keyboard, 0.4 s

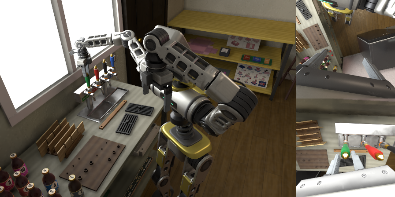R -409 780 1340, 0 100 0, 18 0 98, 34. L 20 481 651, 0 100 0, 57 0 -82, 110. Base. Camera 1124, -1 59 81, 100 1 0

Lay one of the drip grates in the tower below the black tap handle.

R> r13
